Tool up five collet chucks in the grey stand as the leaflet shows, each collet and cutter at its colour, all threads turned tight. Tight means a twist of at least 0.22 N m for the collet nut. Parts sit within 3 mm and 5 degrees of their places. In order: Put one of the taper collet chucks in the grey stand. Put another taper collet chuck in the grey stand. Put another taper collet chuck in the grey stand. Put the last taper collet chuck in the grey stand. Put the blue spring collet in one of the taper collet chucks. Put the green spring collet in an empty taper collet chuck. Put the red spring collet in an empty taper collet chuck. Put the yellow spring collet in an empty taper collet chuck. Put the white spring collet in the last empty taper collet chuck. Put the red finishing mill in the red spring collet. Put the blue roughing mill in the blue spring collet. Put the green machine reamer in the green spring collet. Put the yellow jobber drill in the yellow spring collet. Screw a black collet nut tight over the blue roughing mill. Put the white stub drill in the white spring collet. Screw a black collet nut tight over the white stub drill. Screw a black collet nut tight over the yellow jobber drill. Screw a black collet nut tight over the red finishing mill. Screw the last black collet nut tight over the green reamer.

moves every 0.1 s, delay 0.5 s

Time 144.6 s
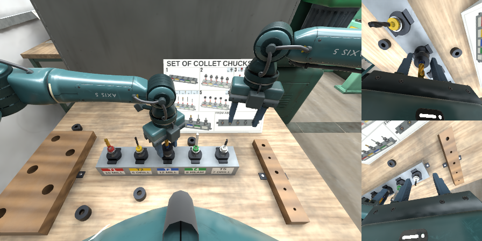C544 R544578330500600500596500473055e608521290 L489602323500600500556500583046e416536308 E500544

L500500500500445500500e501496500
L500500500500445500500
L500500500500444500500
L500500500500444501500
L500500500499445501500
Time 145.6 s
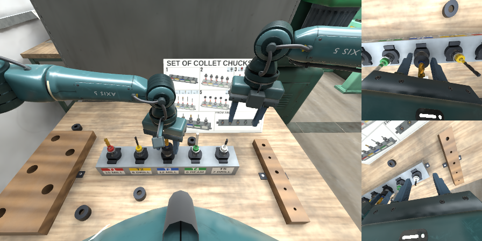C544 R544578330500600500596500473055e608521290 L489602323500600500400500508046e416535309 E500544

L500500500500445500500e502496500
L500500500500449501478
L500499500500469501500
hold
L500500500500502500500
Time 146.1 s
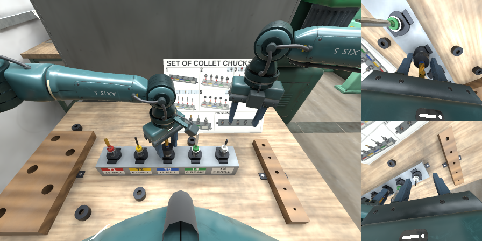C544 R544578330500600500596500473055e608521290 L489602323501600499443500418046e416535308 E500544

L500500500500510500500
L500500500500528500500
L500500500500545499500
L500500500500553499500
L500500500500554499500
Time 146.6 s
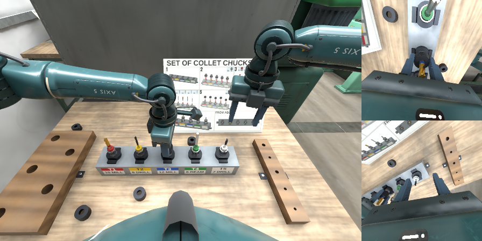C544 R544578330500600500596500473055e608521290 L489602323500600500486500401035e416533308 E500544

L500500500500554499500
L500500500500555499500e500500500
L500501500500555499500
L500501500500555499500
L500501500500555499500
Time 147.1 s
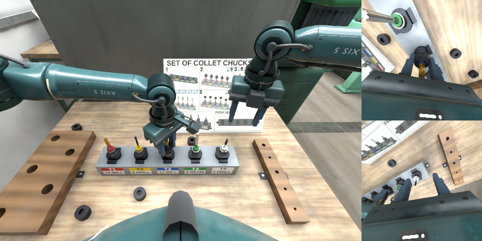C544 R544578330500600500596500473055e608521290 L489602323500600500420500440035e416534309 E500544

L500501500500555499500
L500501500500554499500
L500501500500554499500e500500500
L500501500500555499500
L500501500500555499500
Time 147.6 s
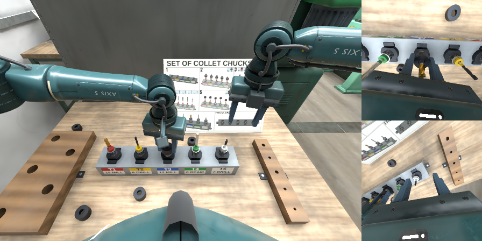C544 R544578330500600500596500473055e608521290 L489602323500600500408500538035e416535309 E500544

L500501500500554499500
L500501500500555499500
L500501500499555499500
L500501500499555500500
L500501500500554500500
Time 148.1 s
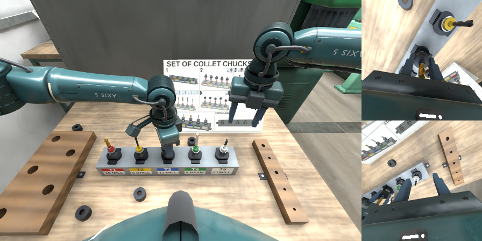C544 R544579330500600500596500473055e608521290 L489603323500600500485500599035e416536309 E500544

L500501500500554499500e501499500
L500501500500555499500
L500500500500555500500
L500500500500554500500
L500500500500554500500
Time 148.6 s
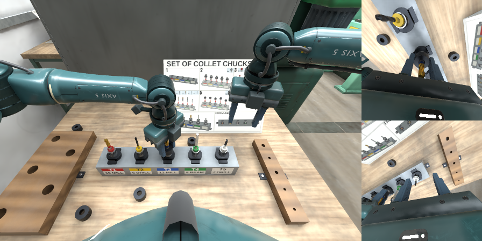C544 R544579330500600500596500473055e608521290 L489603323500600500577500564035e416538309 E500544

L500500500500555500500
L500500500500555499500
L500500500500555499500e501497500
L500500500500551500511
L500500500500532500500
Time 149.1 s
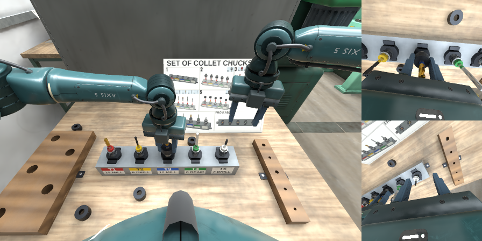C544 R544578330500600500596500473055e608521290 L489602323500600500594500467035e416537308 E500544

hold
hold
hold
hold
L500501500500478500500
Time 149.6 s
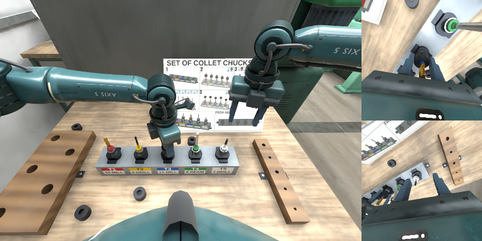C544 R544578330500600500596500473055e608521290 L489602323500600500533500406046e416536309 E500544

L500500500500455500500
L500500500500447500500
L500500500500447501500
L500500500499447501500
L500500500499447500500e501496500
L500500500500447500500
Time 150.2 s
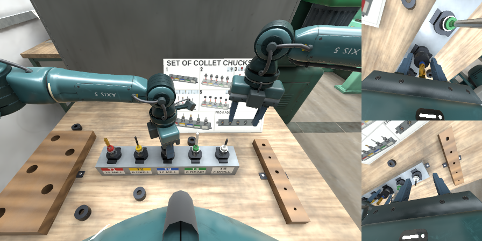C544 R544578330500600500596500473055e608521290 L489602323500600500553500415046e415537308 E500544

L500500500500447500500
L501500500500447500500
L500500500500447501500
L500500500499447501500
L500500500499446500500
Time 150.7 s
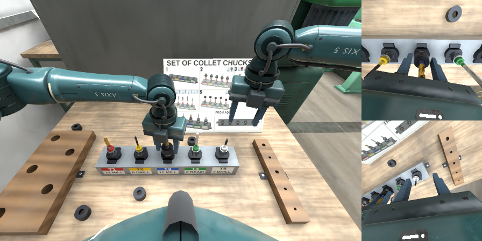C544 R544578330500600500596500473055e608521290 L489602323500600500600500499046e416536308 E500544

L500500500500447500500
L500500500500447500500e501496500
L500500500500446501500
L500500500500450501478
L500500500500470500500
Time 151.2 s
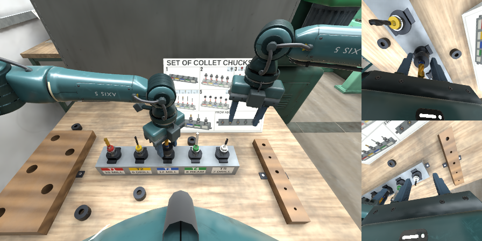C544 R544578330500600500596500473055e608521290 L489602323500600499554501584046e416536309 E500544

hold
L500500500500503500500
L500500500500510500500
L500500500500527500500
L500500500500544500500
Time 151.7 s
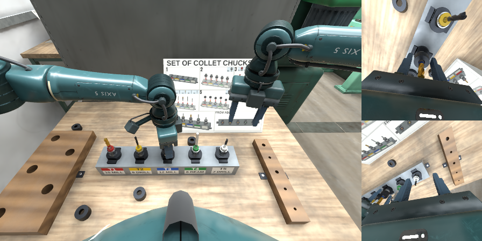C544 R544578330500600500596500473055e608521290 L489602323500600500464500593041e416535309 E500544

L500500500500552499500
L500500500500554499500
L500500500500554499500
L500500500500554499500e501497500
L500500500500554499500
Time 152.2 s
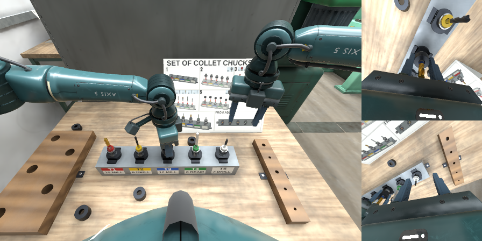C544 R544578330500600500596500473055e608521290 L489602323500600500490500599035e416536309 E500544

L500500500500554499500
L500500500500554499500
L500501500500554499500
L501501500500554499500
L501501500500550499500
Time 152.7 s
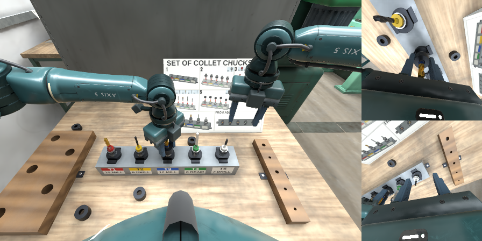C544 R544578330500600500596500473055e608521290 L489602323500600500585500553035e416536309 E500544

L501501500500532499500
L501501500500512499500
hold
hold
L500500500500501500513
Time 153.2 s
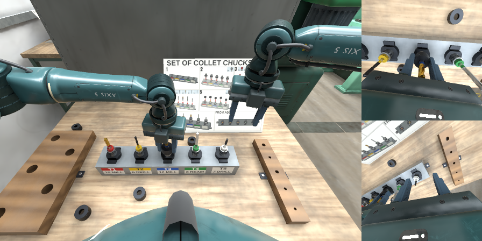C544 R544578330500600500596500473055e608521290 L489602323500600500591500458035e416537309 E500544

hold
L500500500
hold
L500495500500500500508
L500486500
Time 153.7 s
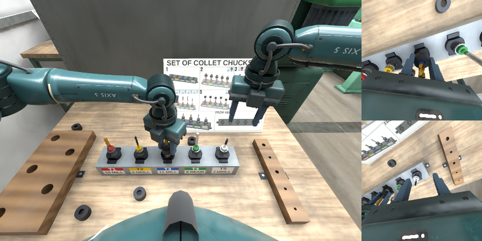C544 R544578330500600500596500473055e608521290 L489602323500600500586500450036e416537309 E500544

R497500501 L500473500
R492499504 L499460500e498476497
R483504509 L492460504500493500500
R472513514 L479470509500482500500
R464521518 L466485515499471500500
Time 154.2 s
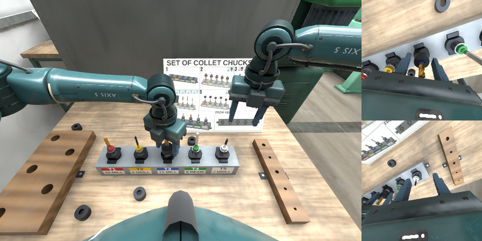C544 R544578330500600500596500473055e608521290 L489601323500600500586500449056e415536308 E500544

R461525519 L457498519499463500500
R462527519 L452508521500458501500
R463528519e462511520 L451512521500457501500
R465531517500500501500 L451513521499457500500
R470536515 L450513521500457500500
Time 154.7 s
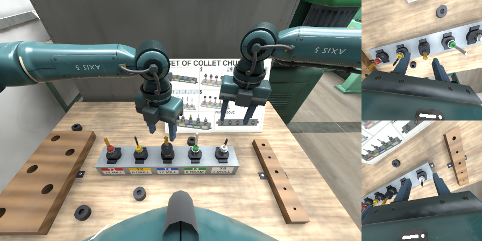C544 R533583336500600500596500473055e597522298 L480583326501600500596499472056e408527304 E500544

R479538511 L451513520500458501500e479505483
R490537506 L452513520500458501500e483503485
R497532502 L452512521500458501500e486504487
R500525500 L451513521500457501500e489504489
R500517500 L451513521500457501500e491506491
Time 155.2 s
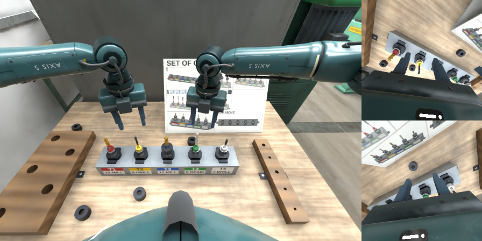C544 R515598345499600499596500473055e577531309 L457588337501600499590499543056e392531294 E500544

R501510500 L451512521500457501500e493507493
R500505500 L452512520500458500500e496505496
L452513520500458501500
R500501500 L452513521500457501500
L452513521500458501500
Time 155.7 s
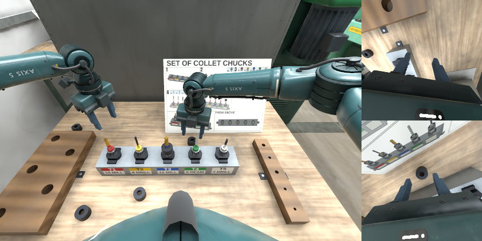C544 R510615347499600499596500473055e573539311 L430595348500600499530501595056e385533288 E500544

L454517520501460501500
L458523519501463501500
L468527514500472501500
L482527508500484501500
L494522504501493501500
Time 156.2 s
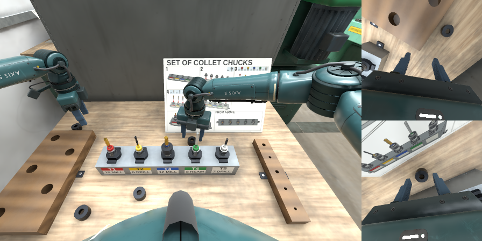C544 R510617347499600499596501473055e573540311 L403602360501600499451501587056e385537289 E500544

L499513502
L500506500
L500503500500501500500
hold
hold
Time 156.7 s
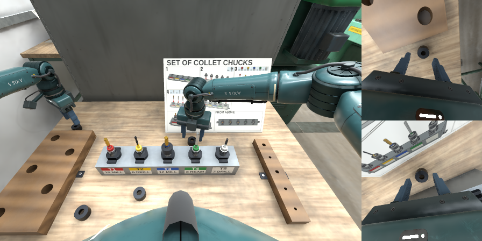C544 R510617347499600499596501473055e573540311 L386614367501600499414501551056e391545294 E500544

L501500500
hold
hold
R500507500 L500508499
R500515500 L500515499
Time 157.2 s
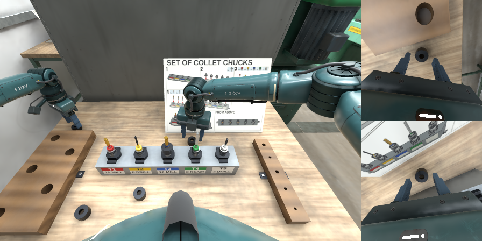C544 R510617347499600499596501473055e573540311 L385617367500600500414500550056e392546294 E500544

R500517501 L500517499
R500514500 L500514500
R500508500 L500508500
R500503500
L500500500
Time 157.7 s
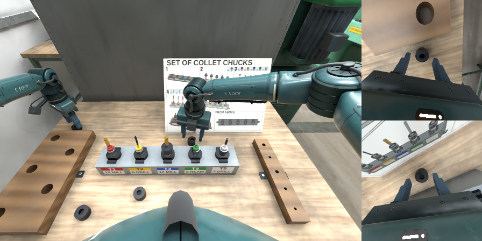C544 R510619347499600499596501473055e572541311 L386619367500600500414500551056e392547295 E500544

R500500499500499500469 L500500500500500500468
hold
R500500500500500500500
hold
hold
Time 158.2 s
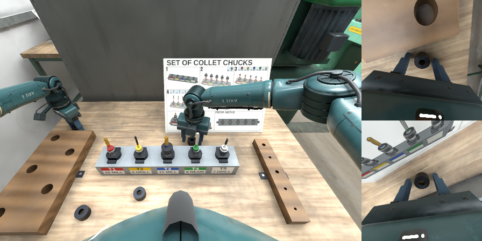C544 R510624347499600499596501473055e571544311 L386624367500600500414500551056e393549295 E500544

hold
hold
hold
R500492500 L500491500
R500482500 L500480500
